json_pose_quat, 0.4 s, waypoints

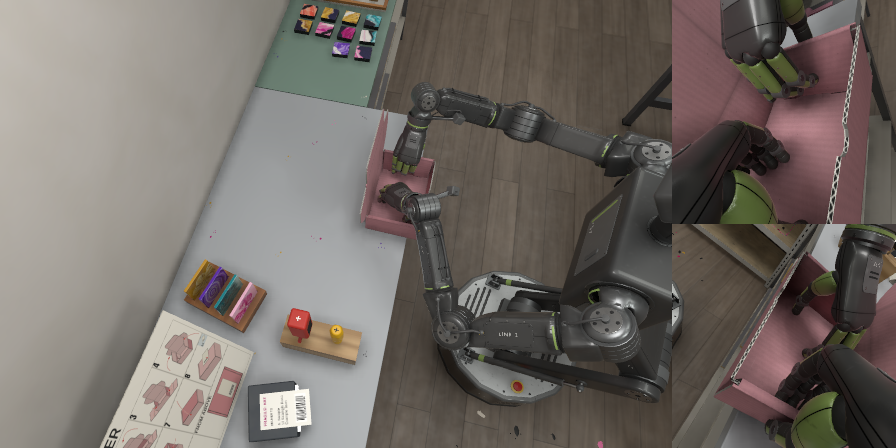R 576 -116 891, 4 -15 -99, -14 98 -15, 12, tips 16 32 124, 20 58 123, 4 61 124, -12 62 120, -27 88 110. L 553 19 867, 1 0 -100, -80 60 -1, 60, tips 14 -9 124, 21 -83 125, 4 -85 125, -13 -85 122, -28 -87 109. Base. Camera 432 629 2025, 20 -38 -90, -89 -45 -1
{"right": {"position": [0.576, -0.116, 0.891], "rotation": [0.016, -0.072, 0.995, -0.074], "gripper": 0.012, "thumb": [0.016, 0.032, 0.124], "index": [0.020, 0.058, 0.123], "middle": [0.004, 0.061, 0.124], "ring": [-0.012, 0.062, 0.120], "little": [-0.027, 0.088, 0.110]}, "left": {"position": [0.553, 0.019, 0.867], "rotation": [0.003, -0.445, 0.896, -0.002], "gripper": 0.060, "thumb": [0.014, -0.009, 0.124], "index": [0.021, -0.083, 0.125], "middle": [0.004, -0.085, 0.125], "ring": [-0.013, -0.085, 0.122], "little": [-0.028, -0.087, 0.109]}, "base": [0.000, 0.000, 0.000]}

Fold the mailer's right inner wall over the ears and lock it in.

{"right": {"position": [0.576, -0.119, 0.881], "rotation": [-0.003, -0.073, 0.997, 0.002], "gripper": 0.000, "thumb": [0.022, 0.070, 0.104], "index": [0.020, 0.048, 0.121], "middle": [0.004, 0.054, 0.122], "ring": [-0.012, 0.061, 0.120], "little": [-0.027, 0.089, 0.110]}, "left": {"position": [0.551, 0.020, 0.855], "rotation": [-0.001, -0.446, 0.895, 0.004], "gripper": 0.059, "thumb": [0.015, -0.011, 0.124], "index": [0.021, -0.084, 0.125], "middle": [0.004, -0.084, 0.125], "ring": [-0.013, -0.084, 0.122], "little": [-0.027, -0.087, 0.110]}}
